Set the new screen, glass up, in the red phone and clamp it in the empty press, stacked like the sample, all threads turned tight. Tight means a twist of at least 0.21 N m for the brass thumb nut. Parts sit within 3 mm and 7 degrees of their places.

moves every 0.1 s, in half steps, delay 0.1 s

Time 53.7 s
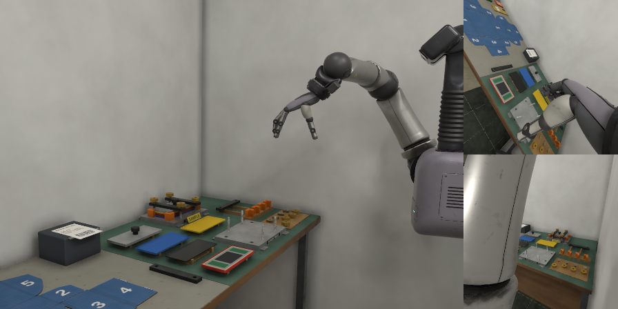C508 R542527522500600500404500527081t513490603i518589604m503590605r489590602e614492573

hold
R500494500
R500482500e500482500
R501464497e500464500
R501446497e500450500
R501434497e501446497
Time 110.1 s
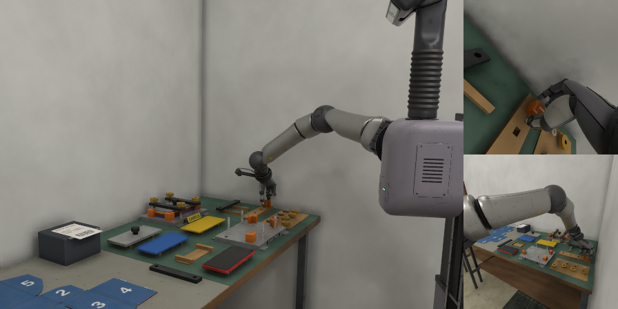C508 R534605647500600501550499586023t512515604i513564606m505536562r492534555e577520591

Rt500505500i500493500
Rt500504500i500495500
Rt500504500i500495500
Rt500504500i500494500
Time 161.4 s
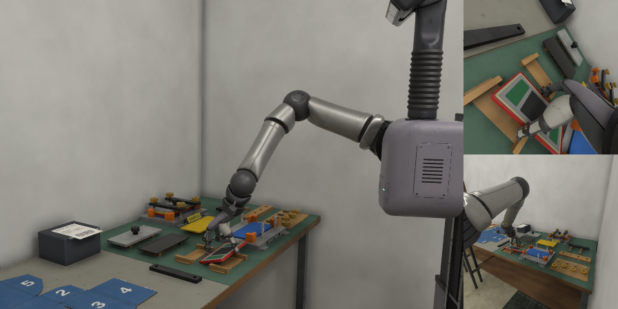C508 R495608527520597490414522545077t513493604i520582606m505584605r492533555e549509558

Rt499500500m500494500
Rt500503501i500502499m500497500
Rt500506502i500501500r500500498
Rt500508502
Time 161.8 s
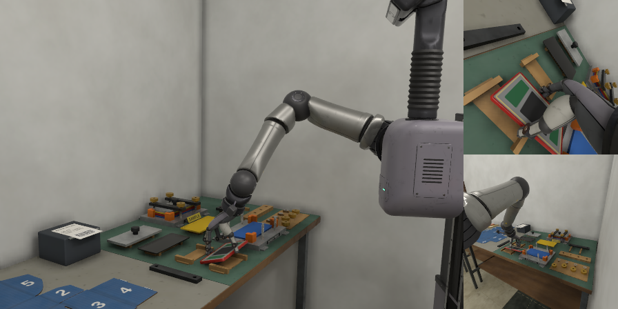C508 R495608527520597490414522545075t513494604i520584606m505581605r492533555e549509558

Rt500507501i500501500m500497501r500500497
Rm500495501
Rt500504500i500499500r500500498
Rm500494500r500501498
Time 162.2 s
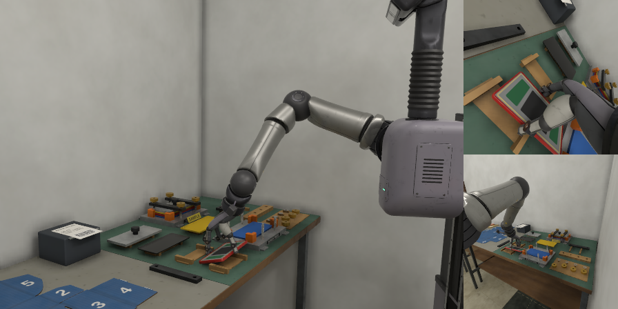C508 R495608527520597490414522545073t513498605i520584606m505583605r492533552e549509558

hold
hold
Rt499505501m500496500r500501499
R501500497
hold
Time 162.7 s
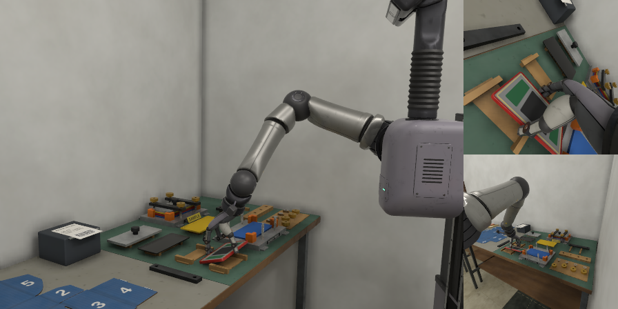C508 R495608527520597490414522545073t513497605i520583606m505582605r492535550e549509558

hold
R503500497499500498500
R505500496498500496500
R508498492
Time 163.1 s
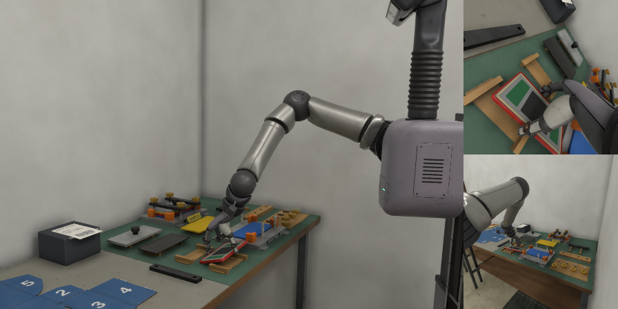C508 R495608527521597490414523545073t513497605i520583606m505582605r492535550e549509558

R509496491
R511496491501502502500
R514496492503502507500
R516496491507502516500
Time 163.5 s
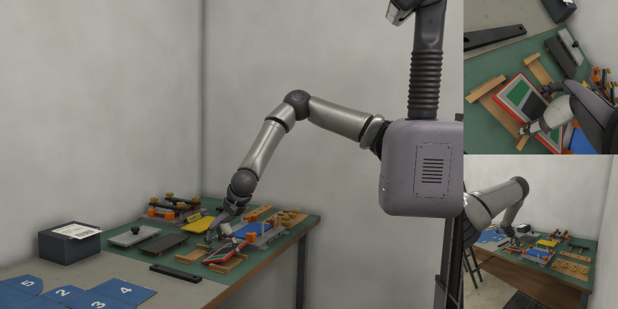C508 R497608526520597490414523546073t512498605i520584606m505583605r492535550e549508558

R517496490513502525500
R518498487516502530500
R518498486516502532500t501504500
R520500485514502531500m500494500
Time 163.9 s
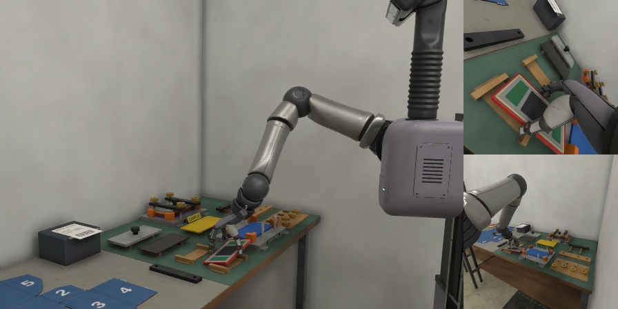C508 R499607525505600498412505548072t512499605i520584606m505582605r492535550e548506555

R520500485511504526500t500504500m500495500e490510487
R518500487507504516500t500503500i500499500
R518500487
R515500489
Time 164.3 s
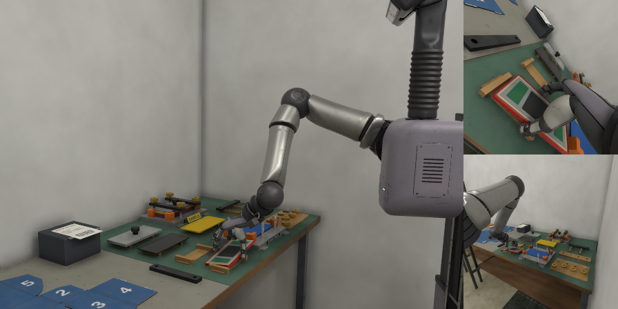C508 R501607523493600503413492549069t513500605i520583606m505581605r492535550e547507553

R513500490500502500500
R510500493
hold
hold
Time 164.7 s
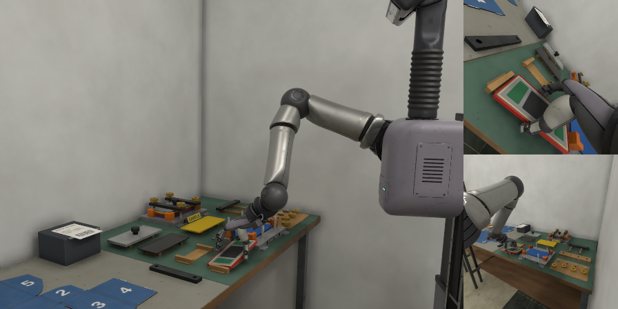C508 R503607522493600503414492550069t513501605i520583606m506582605r492535550e546507552

hold
hold
hold
Rt500502501
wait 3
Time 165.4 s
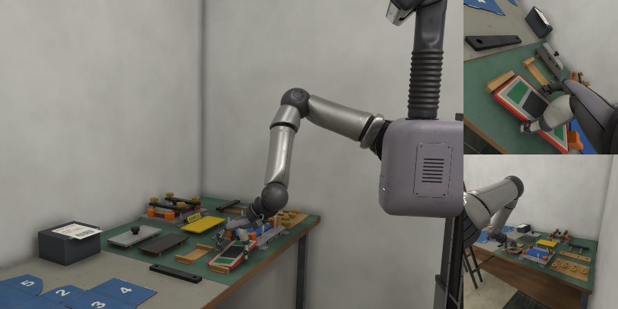C508 R503607522493600504414492550069t513501605i520583606m506582605r492535550e546507552

hold
Rt500501500i500501500m500496501
Rt500496500i500503500m500500501r500499502
Rt500490499i500505499m500505501r500499504
Rt500489498i500505499m500507500r500499505
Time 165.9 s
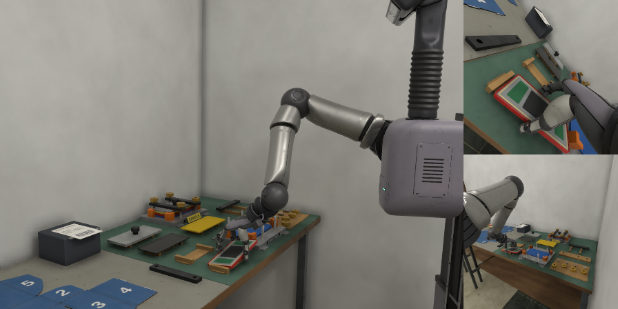C508 R503607522493600503414492550076t513497605i520586605m506584605r492534552e546507552

Rm499507500
Rm499506500
Rm499504500
hold
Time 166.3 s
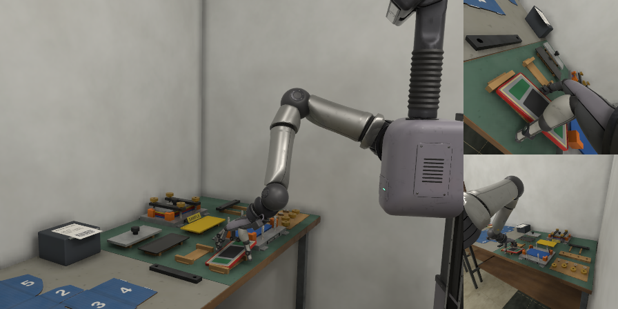C508 R503608522493600503414492550081t513490603i520588605m505592605r492534555e546507552

hold
Ri500502499m500499499
Rm500498500
Ri500503499m500497500
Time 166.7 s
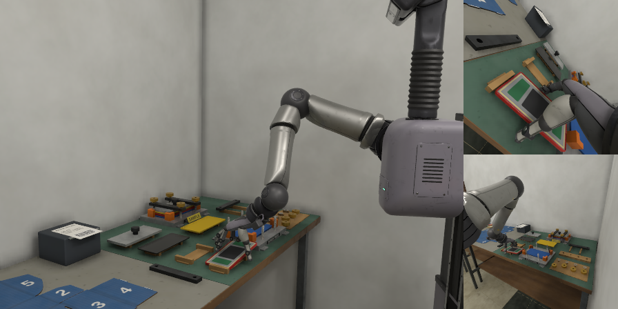C508 R503608522493600503414492550081t513489603i520587605m505592605r492534555e546507552

R500498500503500497500
R500498504507498490500
R499500507511496484500
R500502509512494482500i500499500m501498501
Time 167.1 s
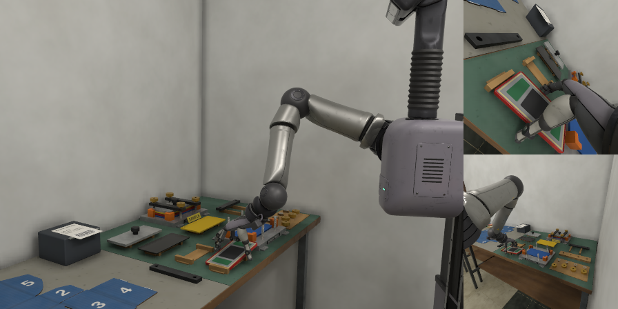C508 R503607523496600506413494549081t513489603i520590604m505590605r492534555e546507552

R500504509512494482500
R501504506509496485500m500499500
R502504504m500501500
R501502502503500497500
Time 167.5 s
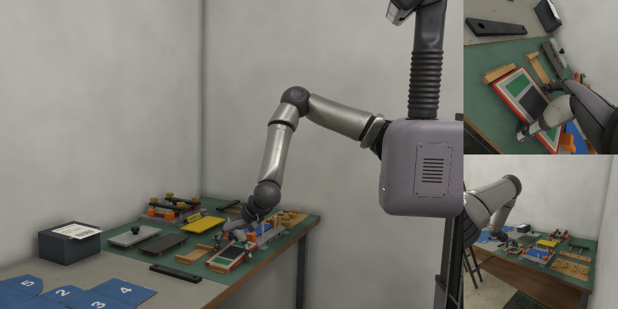C508 R503608524506599511412500547081t513489603i520589604m506589605r492534555e546506550

Rm500501500
hold
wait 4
R499498498498506501500t500505501i500491501m500495499
R499498498498510501500m500495499
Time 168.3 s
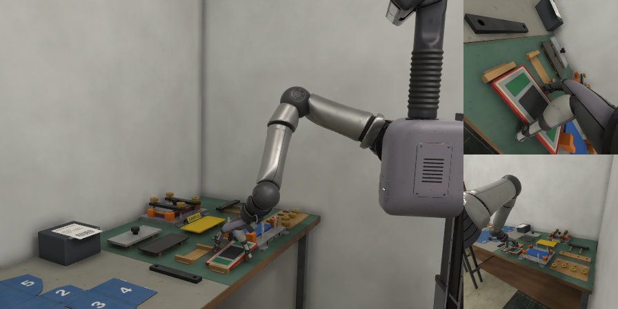C508 R503609525507599512412500547081t513489603i520589604m506590605r492534555e546506549

R499498498i500497501m500495500
Rt500506500m500494500
Rt500506500m500494500
Rt500506500m500494500
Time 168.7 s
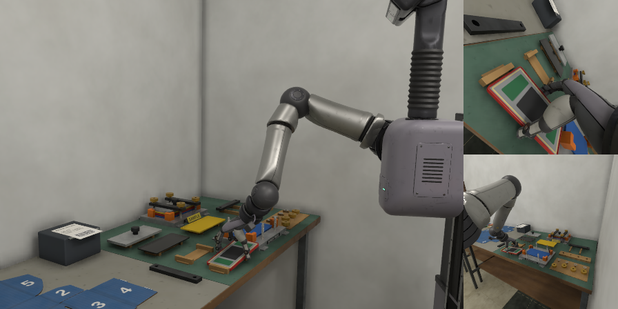C508 R503609525507599511414500550076t513495604i520584605m505583605r492534555e546507549

Rt500506501i500496500m500497500
Rt500514502i500492502m500492501r500500498
Rt500523501i499488502m500488500
Rt500525501m500487500r500500497
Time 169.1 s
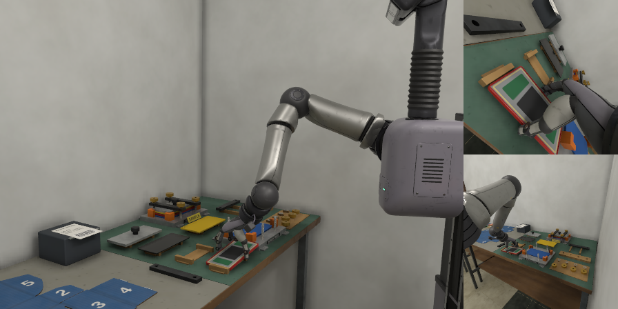C508 R503609525507599511414500551072t513498605i520583606m505582605r492534554e546507549

Rt500525500i499488501m500486499
Rr500500498
R502496499496500502500r500500498
R502492499491500504500i500489501r500500498
R501488497486500508500
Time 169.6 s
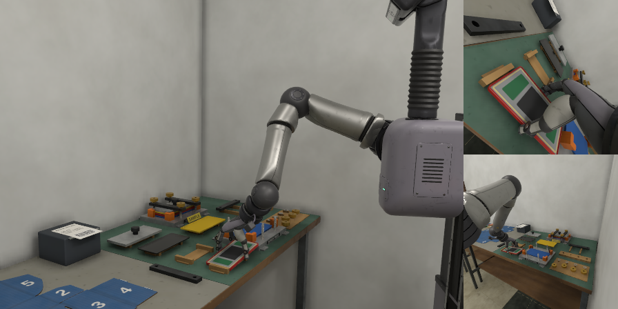C508 R503608525506599510414500551071t513498605i520582606m506581605r492534551e546507549

R499486492484500509500r500500498
R496488480486498508500
R492492462489496505500
R489496450495494502500t503524500r500501499
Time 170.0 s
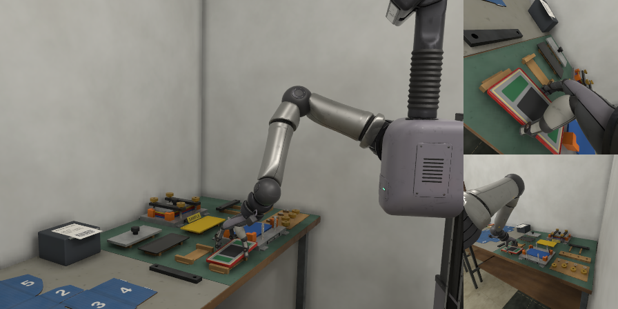C508 R502607523502600501414501550071t509499605i519582605m505582605r492534549e547506553

R486498445
R489500450498494501500t510523501
Rt511523501m501485500r499501499
hold
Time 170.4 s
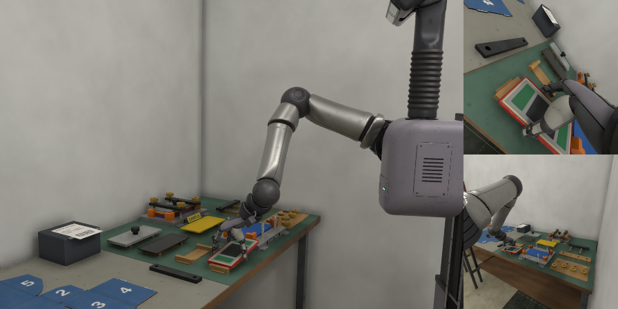C508 R501607518501600501413501549071t508499604i519582605m504582605r492535548e546507550

hold
hold
Rt510524500i500488502
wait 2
R500498491
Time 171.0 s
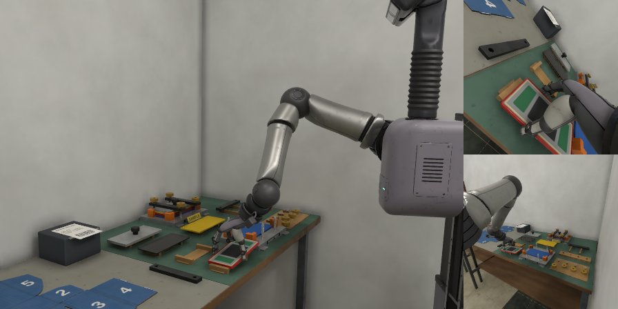C508 R501607517501600500412501548071t510499605i518583605m504582605r491536547e546507549

R501498497500498500500
R502498499
R503498501
R504498498491500504500
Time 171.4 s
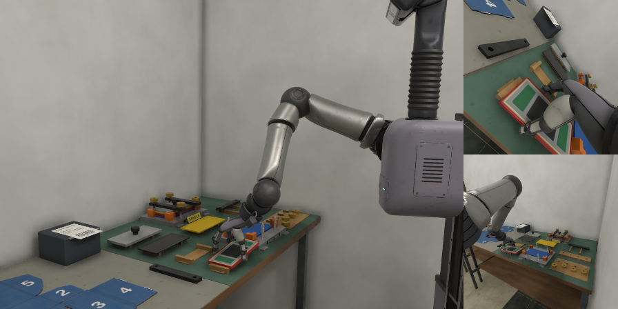C508 R501607518501600500412501548071t512499605i519583606m504582605r491536547e546507550

R504498498484500509500
R503498497484500509500
hold
Rt504524499m500486499
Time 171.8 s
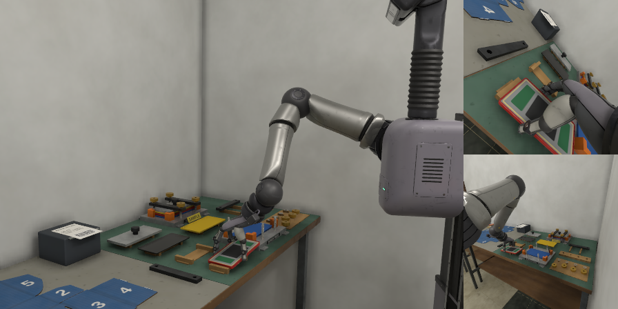C508 R501607518497600493412500547071t514499605i519582606m505582605r491536547e547507554

hold
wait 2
Rt503524500
hold
hold
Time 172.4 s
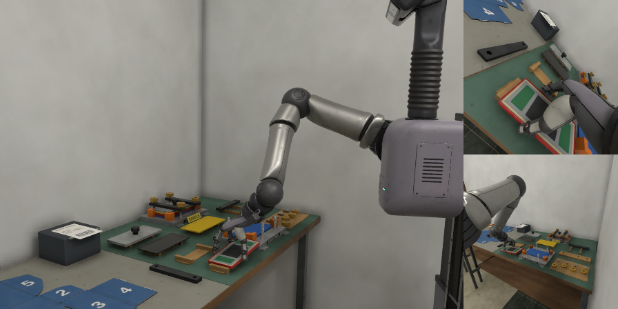C508 R501607518496600493412500547071t513499605i519582606m505582605r491536547e547507554

R502498499
R503498501
R503498503
R504498505
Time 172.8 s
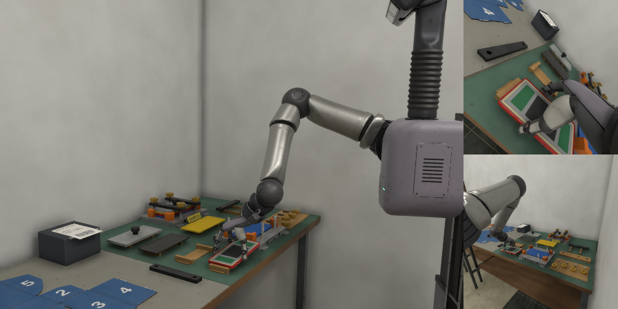C508 R501607518496600492412500547071t515498605i519582606m505581605r491536547e548507555

Rt499525500
hold
hold
hold
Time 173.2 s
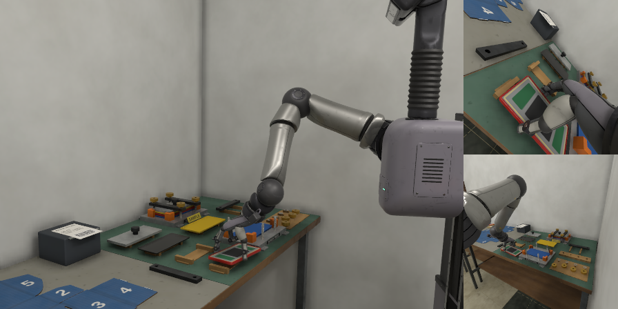C508 R502607519496600492412500547071t515498605i519582606m505581605r491536547e548507555

hold
Rt499525500i500489501
hold
hold
R499496494502500499500
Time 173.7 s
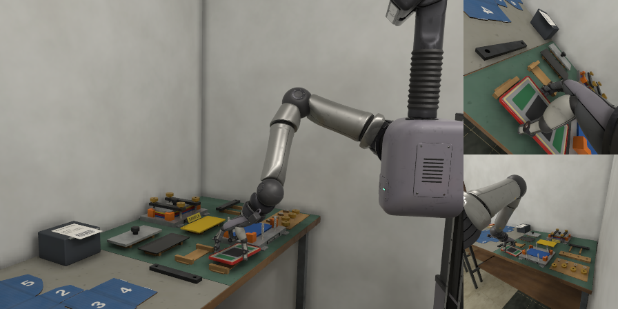C508 R502607519496600492412500547071t513498605i519582606m505581605r491536547e548507555

R496496486
R492496477504500498500
R489498470505498498500
R485498465507498497500
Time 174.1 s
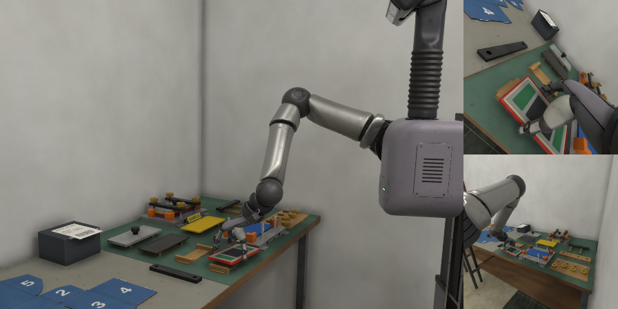C508 R501607518497600493412500547071t513498605i519582606m505581605r491536547e547507554

R484498463507496497500t499525499
R486500469507498497500
R489502476505498498500
R495502485505500498500
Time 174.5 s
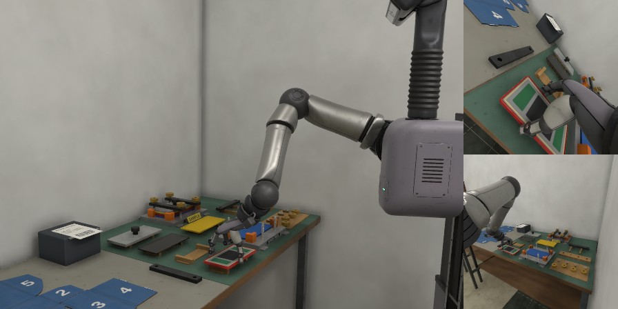C508 R498607512499600498411500546071t512498604i519582606m505581605r491536547e544508546

R499502492504500498500
R501502497
hold
hold
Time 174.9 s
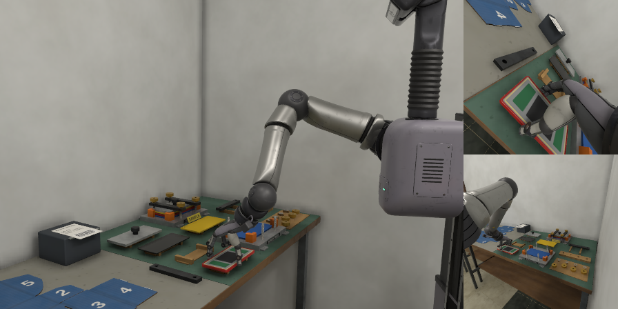C508 R497608511500600500411500546071t512498604i520582606m505581605r491536547e544508545

hold
Rt501525500
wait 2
Rt501512501i500495501m500493500
Rt500501500i500501500m500500501
Rt500499500i500502500m500502500
Rt500498500i500503500m500503500
Rt500497500i500501500m500503499
Rt500493499i500504499m500506500r500499502
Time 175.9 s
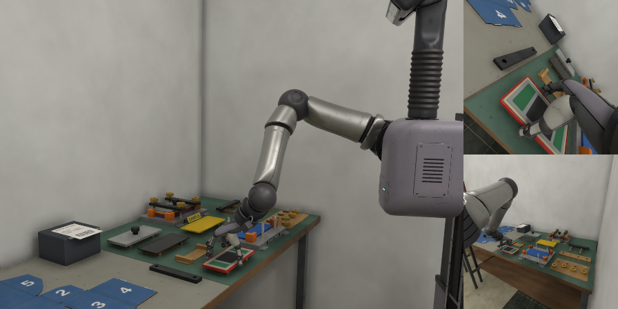C508 R497608511500600500411500546077t512495604i520585605m505584606r491536547e544508545

Ri500504499r500499504
Rt501496499r501498505
Rt501499500r501499505
Rr500499504
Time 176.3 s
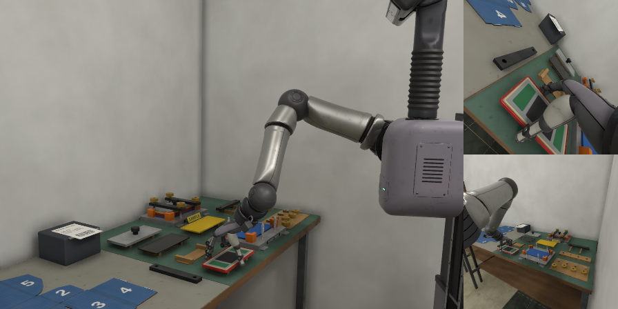C508 R497608511500600500411500546081t512489603i520589604m505589606r492534552e544508545

Rr500500503
hold
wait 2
R500494500
R496484502
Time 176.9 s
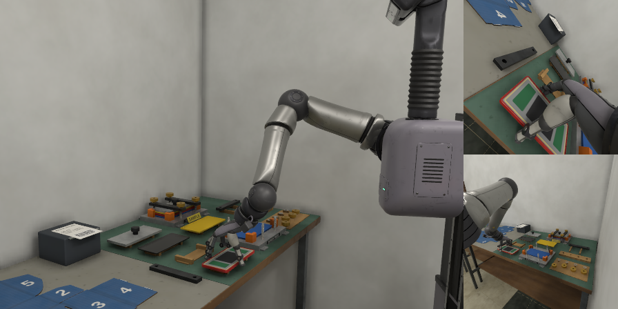C508 R497608511500600500411500546081t513489603i520589604m505589606r492534555e544508545

R482472513
R457460530e511488526
R425458553500502500500
R397464574
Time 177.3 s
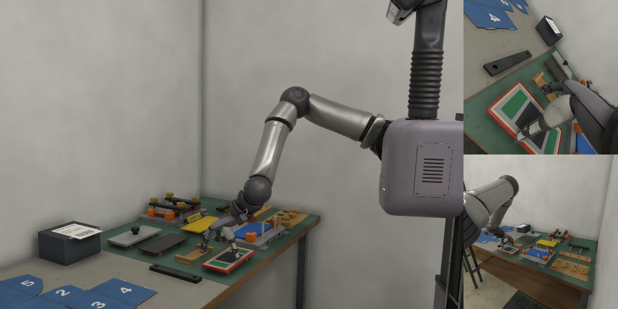C508 R493603514500600500411500546081t513489603i520589604m505589606r492534555e545506546

R377474587500504500500
R368484596
R367494594501504502500
R372504592
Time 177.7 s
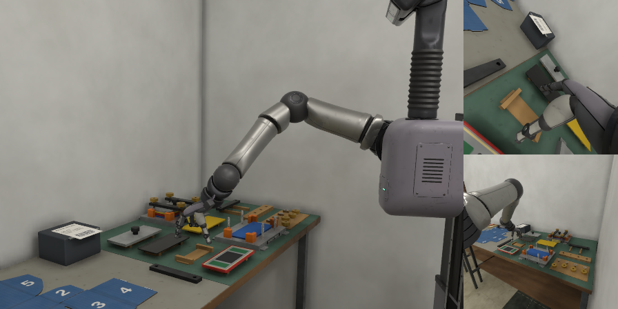C508 R472599529501600499412501548081t513489603i520589604m505589606r492534555e545510551

R389512580
R416514561501502502500
R447510539
R475504518
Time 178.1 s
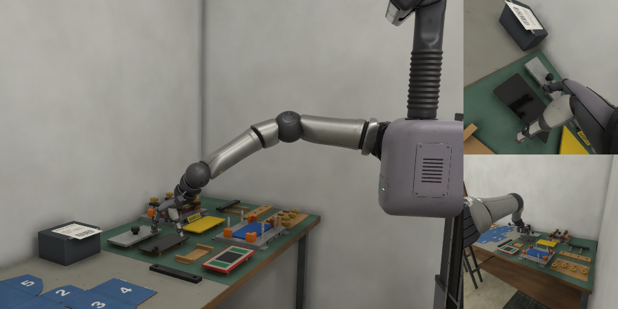C508 R453601543501600499413501549081t513489603i520589604m505589606r492534555e541526548

hold
hold
hold
hold
hold
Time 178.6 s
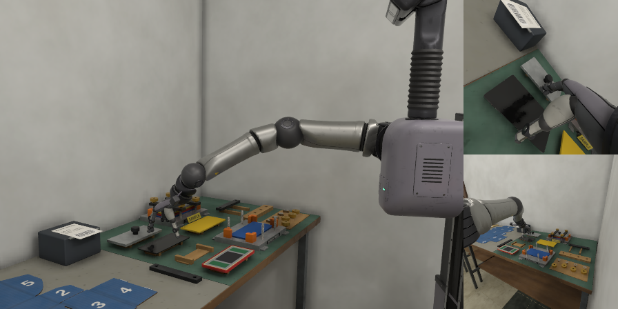C508 R452602544500600500413500549081t513489603i520589604m505589606r492534555e541528548

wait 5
R504506498
R504516500
R504528500
R503534501503500501500
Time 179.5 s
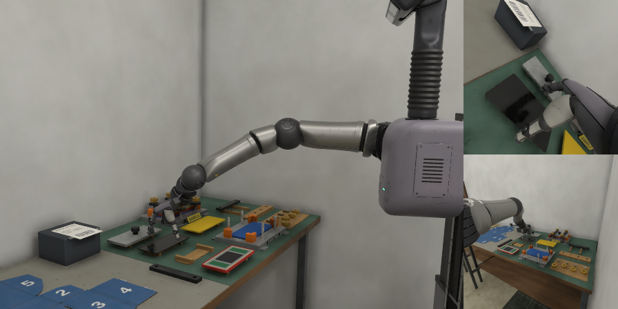C508 R452603544500600500413500549081t513489603i520589604m505589606r492534555e541528547

R503530501
R502522499
R502510499500500500500
hold
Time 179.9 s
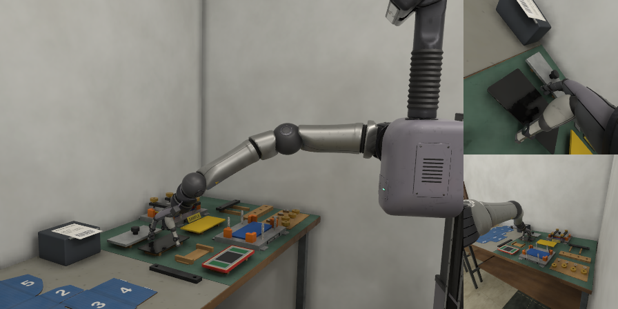C508 R452608544500600501413500549081t513489603i520589604m505589606r492534555e540532546

hold
hold
Rt500504501i500496501m500496500
Rt500505501i500495501m500495500
Rt500504501i500494501
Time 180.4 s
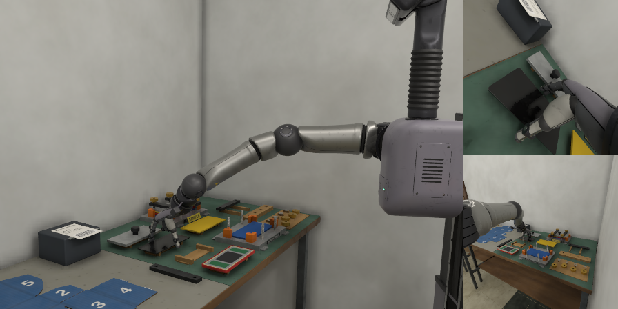C508 R452609544500600500413500549081t513492604i520585605m505586606r492534555e540533546

Rt500507501i500495500m500496500
Rt500506500i500496500m500496500
Ri500496500m500496500
Rt500499500i500501500m500496500
Rm500496500
